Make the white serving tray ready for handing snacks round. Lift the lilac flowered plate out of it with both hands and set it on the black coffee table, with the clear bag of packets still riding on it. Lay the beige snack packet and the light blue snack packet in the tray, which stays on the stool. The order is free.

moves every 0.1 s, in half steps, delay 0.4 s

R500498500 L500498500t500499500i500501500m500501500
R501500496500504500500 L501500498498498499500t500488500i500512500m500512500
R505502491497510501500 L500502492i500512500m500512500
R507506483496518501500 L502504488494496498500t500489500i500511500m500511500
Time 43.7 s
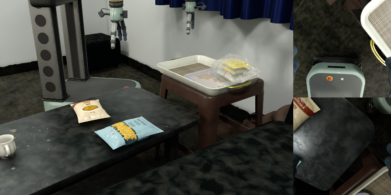C524 R466582590500600500521500598126t500425646i512574647m488574647e454512610 L556588680500600500479500402126t500575645i512426647m488426647e536520693

R512510476493524502500 L502506482492494498500t500493499i500511499m500511499
R512514468491530501500 L502508480490492497500t500494500i500511500m500511500
R516516463489536503500 L502510473490490497500t500494500i500511500m500511500
R516516461489540503500 L501512471489488496500t500494500i500512500m500512500
R517518459489542503500 L502512467487488496500t500493500i500512500m500512500
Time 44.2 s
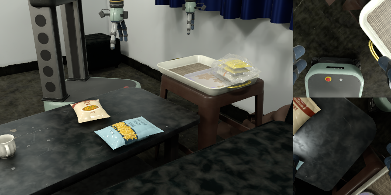C524 R467583589499600499526501597126t500425646i512574647m488574647e455513609 L556589679500600499480499402108t500563646i512438647m488438647e536520692

R517518459489542503500 L503514463487486496500t500492500i500512500m500512500
R517518457489542503500 L504516459485486493500t500491500i500512500m500512500
R517518457489542503500 L503518457485484493500t500491500i500512500m500512500
R517518457489542503500 L503516457483484493500t500491500i500512500m500512500
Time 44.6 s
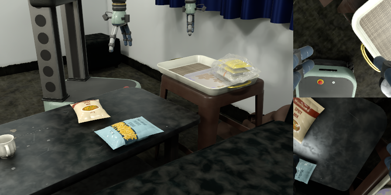C524 R469586582497600494545507589126t500425646i512574647m488574647e458516606 L556591674502600493486494401088t500556646i512451647m488451647e535522691

R517518457487542502500 L503516457483484495500t500491500i500512500m500512500
R517518457487542502500 L503516457483484495500t500489500i500505500m500505500
R519518458489542503500 L500518458483484495500t500488500i500505500m500505500
R519518458489542503500 L501518456483484495500t500488500
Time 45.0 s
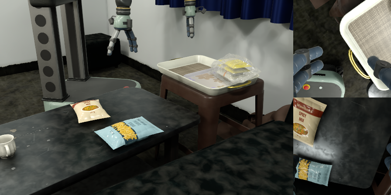C524 R472589575493599489566513574126t500425646i512574647m488574647e463519601 L557594667507599485494486401064t500546646i512465647m488465647e533525689

R518518455489542503500 L503516457483484495500t500497499i500503499m500503499
R518518455487542500500 L503516457484482497500t500490497i500510498m500510498
R518518455486542498500 L502516459484482497500t500496499i500503499m500503499
R517518457484540497500 L502518459484484497500t500487497i500508498m500508498
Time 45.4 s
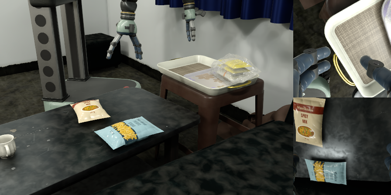C524 R475593567488598484582519554126t500425646i512574647m488574647e469523596 L557597659512596476503476403042t500534646i512475647m488475647e531529687

R517518457483540495500 L502516459482484497500t500500501i500495501m500495501
R517518457483538495500 L502516459482484498500
R517520457481538492500 L502516459484482499500
R518520455481538492500 L502516461484482499500t500502501
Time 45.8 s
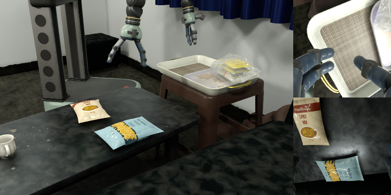C524 R478597559483597481593522529126t500425646i512574647m488574647e475528590 L558600651517594469512467407026t500524644i512482645m488482645e529533684

R517520457480538492500 L502516459484484499500
R517518457480538492500 L502516459484484499500
R517518457480538492500 L504516459484484499500
R518518455480538492500 L504516461484482499500
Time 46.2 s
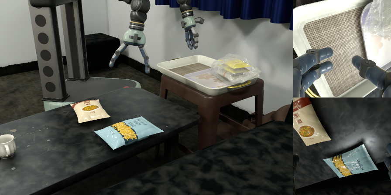C524 R480600551481595476598521504126t500425646i512574647m488574647e479532585 L558603644521590461521457412028t500523645i512478646m488478646e528538682

R518518455481540492500 L501514463484484499500
R520518456481540492500 L501514463484484499500
R518518455481538492500 L502512467485486500500
R517518457480538492500 L503512471487488500500
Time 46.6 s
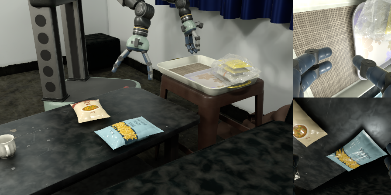C524 R483604543479593469597515479126t500425646i512574647m488574647e483537580 L559606636526586455529449419030t500524645i512477646m488477646e526543678

R517518459481536492500 L502510473488490498500
R516516463483532493500 L501508475490490499500
R513512471487526494500 L500506479492492500500
R510508476489520495500 L501506484494492500500
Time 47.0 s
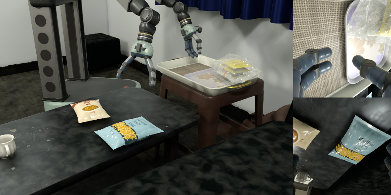C524 R487607535475590465589507455126t500425646i512574647m488574647e488542575 L559609629531581450537442428030t500524645i512477646m488477646e524548675

R507504485492514498500 L501504490
R502502492494508498500
L500498500498500499500
hold
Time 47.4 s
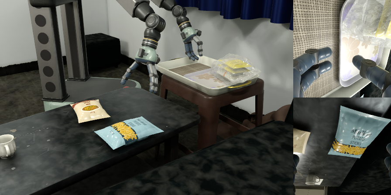C524 R489611528471587461578498438126t500425646i512574647m488574647e493546570 L560611625534578447541437434030t500524645i512477646m488477646e523551672

hold
hold
hold
hold
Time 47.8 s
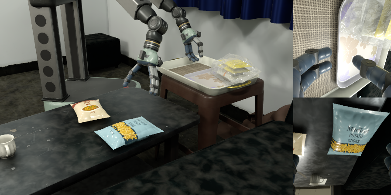C524 R490612526470586460574495433126t500425646i512574647m488574647e495548569 L560611623535577447542436436030t500524645i512477646m488477646e523552671

R501494503
hold
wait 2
Rt500498499i500503499m500502499
Rt500492496i500512494m500512494
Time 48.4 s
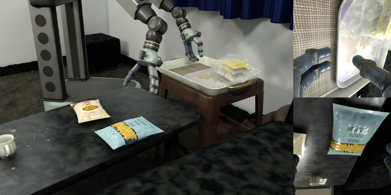C524 R490612526470586460574495433126t500425646i512574647m488574647e495548569 L560611623535577446542436436030t500524645i512477646m488477646e522552671

hold
hold
Rt500498499m500504498
hold
hold
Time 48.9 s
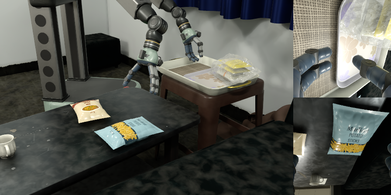C524 R490611526470586460574495433126t500423645i512577645m488576645e495547569 L560611623535577446542436436030t500524645i512477646m488477646e523552671

hold
hold
hold
L499496502
R500496500
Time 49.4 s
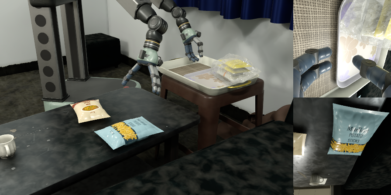C524 R490611526470586460574495433126t500417642i512585641m488586641e495547569 L560611623535577446542436436030t500524645i512477646m488477646e523552671

hold
Re500500500 Le500500500
Re500502500 Le500500500
Re500502500 Le500502500
hold
Re500502500 Le499502502
Re500500500 Le500500500
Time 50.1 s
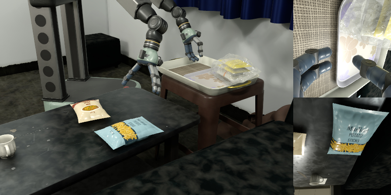C524 R490611526470586460574495433126t500417642i512585641m488586641e495547569 L560611624535577446542436436030t500524645i512477646m488477646e522552672

Re500502500 Le498504499
Re500502500 L500496500e500502500
Re500502500 Le500502500
Re499504502 Le499504502
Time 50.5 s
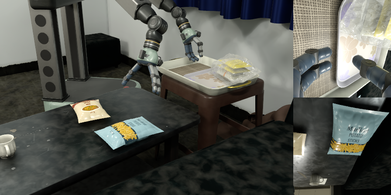C524 R490611526470586460574495433126t500417642i512585641m488586641e494548569 L560611624535577446542436436030t500524645i512477646m488477646e522552672

Re499502502 Le500504500
Re500504500 Le499504502
Re499504502 Le500506500
R499496502e499504502 Le499504502
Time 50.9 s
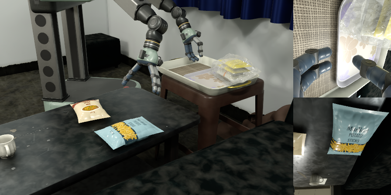C524 R490611526470586460574495433126t500417642i512585641m488586641e494548569 L560611624535577446542436436030t500524645i512477646m488477646e522553672

Re499504502 Le497506501
Re500504500 Le499506502
Re500508500 Le499506502
Re500506500 Le499506502
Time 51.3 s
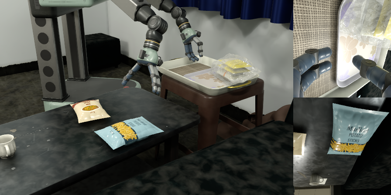C524 R490611526470586460574494433126t500417642i512585641m488586641e494549569 L560611623535577446542436436030t500524645i512477646m488477646e522554672

R500496500e500506500 Le499506502
Re500506500 L502496501e499506502
Re500506500 Le497508501
Re500506500 Le497508501
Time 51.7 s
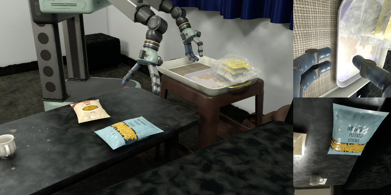C524 R490611526470586460574494433126t500417642i512585641m488586641e494550570 L560611623535577446542436436030t500524645i512477646m488477646e521555672

Re500506500 Le497508501
Re500506500 Le497508501
Re500506500 Le497508501
Re500508500 Le497508501
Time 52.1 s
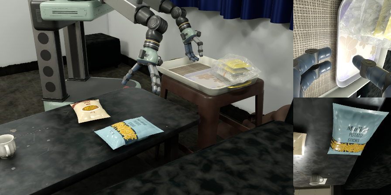C524 R490611526470586460574495433126t500417642i512585641m488586641e494551570 L560611623535577446542436436030t500524645i512477646m488477646e521556673

Re500508500 Le497508501
Re500506500 Le497508501
Re500506500 Le500506500
Re500508500 Le497508501
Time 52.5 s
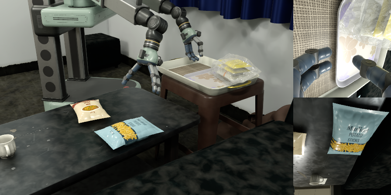C524 R490611526470586460574494433126t500417642i512585641m488586641e493552570 L560611623535577446542436436030t500524645i512477646m488477646e521557673

Re500508500 Le497508501
Re500508500 Le497508501
Re500508500 Le497508501
Re500508500 Le500508500
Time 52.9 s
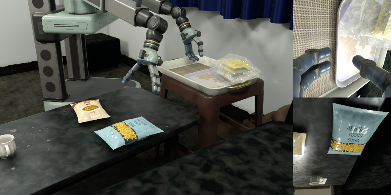C524 R490611526470586460574494433126t500417642i512585641m488586641e493554570 L560610623535577446542436436030t500524645i512477646m488477646e521558673

Re500508500 Le497508501
Re500508500 Le497510501
Re500508500 Le497510501
Re500508500 Le500510500
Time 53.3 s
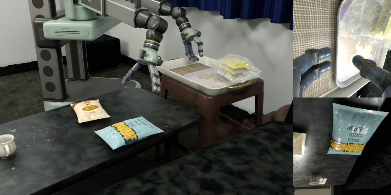C524 R490611526470586460574495433126t500417642i512585641m488586641e493555571 L560611623535577446542436436030t500524645i512477646m488477646e521560673

Re500510500 Le500510500
Re501510498 Le500510500
Re501510498 Le500510500
Re501510498 Le500510500
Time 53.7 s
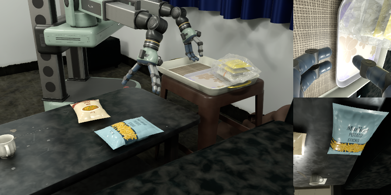C524 R490611526470586460574494433126t500417642i512585641m488586641e493556571 L560611623535577446542436436030t500524645i512477646m488477646e520561673

Re501510498 Le500510500
Re501508498 L499500502e500510500
Re501508498 Le500508500
Re501508498 Le500508500
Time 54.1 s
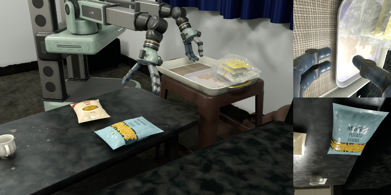C524 R490611526470586460574494433126t500417642i512585641m488586641e493558571 L560611623535577446542436436030t500524645i512477646m488477646e520563674

Re501510498 Le501508498
R499500502e501508498 L500500500e498510499
Re501506498 Le498506499
Re501506498 Le502508501
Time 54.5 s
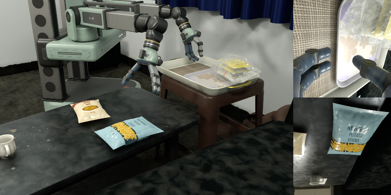C524 R490611526470586460574494433126t500417642i512585641m488586641e493559571 L560611624535577446542436436030t500524645i512477646m488477646e520564674

Re503506499 Le500506500
Re503506499 Le500506500
Re503506499 Le500504500
Re501506498 Le500506500
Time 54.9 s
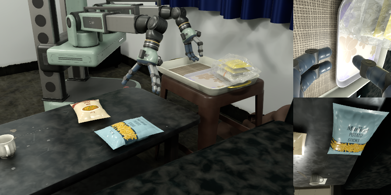C524 R490611526470586460574494433126t500417642i512585641m488586641e493561571 L560611623535577446542436436030t500524645i512477646m488477646e520566674

R500498500
hold
Re501502498 Le500502500
hold
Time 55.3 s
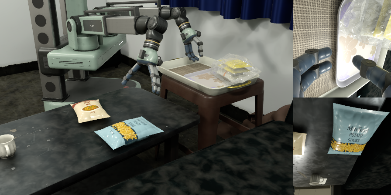C524 R490611526470586460574495433126t500417642i512585641m488586641e493561571 L560611623535577446542436436030t500524645i512477646m488477646e520566674

Re501504498 L499502502e498506499
hold
hold
hold
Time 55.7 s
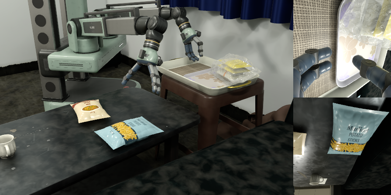C524 R490611526470586460574494433126t500417642i512585641m488586641e493562570 L560611623535577446542436436030t500524645i512477646m488477646e520567673

hold
R495510488
R489524474
R483540455500502500500 L500498500
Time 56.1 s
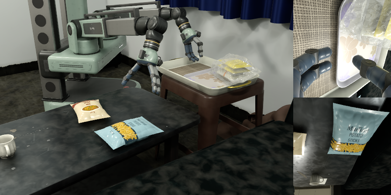C524 R490611526470586460574495433126t500417642i512585641m488586641e493562570 L560611624535577446542436436030t500524645i512477646m488477646e520567674

R476552442
R472562428500502500500
R467574418500502500500
R466578414500502500500
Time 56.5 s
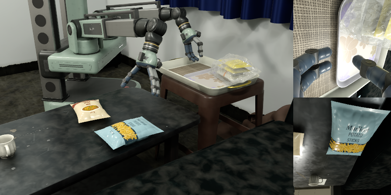C524 R489614523470586460574495433126t500417642i512585641m488586641e493564569 L560611624535577446542436436030t500524645i512477646m488477646e520567674

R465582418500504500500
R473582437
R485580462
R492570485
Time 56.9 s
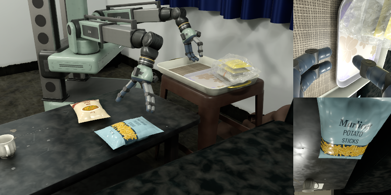C524 R484625511469587461573495432126t500417642i512585641m488586641e490572558 L560611623535577446542436436030t500524645i512477646m488477646e520567673

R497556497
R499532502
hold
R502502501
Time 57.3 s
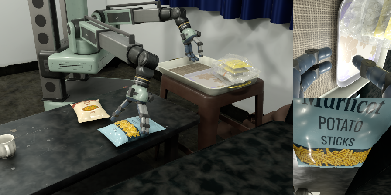C524 R479640500468587461572495431126t500417642i512585641m488586641e487585546 L560611623535577446542436436030t500524645i512477646m488477646e520567673

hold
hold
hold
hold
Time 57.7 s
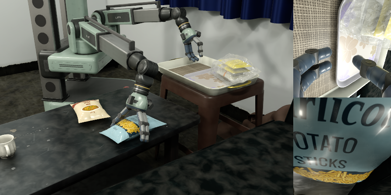C524 R479646500468587461572495431126t500417641i512585641m488586641e486591546 L560611623535577446542436436030t500524645i512477646m488477646e520567673

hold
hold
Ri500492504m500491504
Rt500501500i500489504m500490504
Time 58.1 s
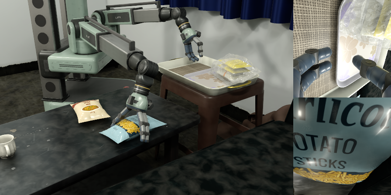C524 R479646500468587461572496431126t500417641i512585641m488586641e486591545 L560611623535577446542436436030t500524645i512477646m488477646e520567673

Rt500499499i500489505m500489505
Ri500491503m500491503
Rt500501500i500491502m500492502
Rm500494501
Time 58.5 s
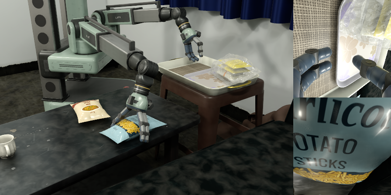C524 R479646500468587461572496431126t500417641i512582643m488582643e486591545 L560611623535577446542436436030t500524645i512477646m488477646e520567673

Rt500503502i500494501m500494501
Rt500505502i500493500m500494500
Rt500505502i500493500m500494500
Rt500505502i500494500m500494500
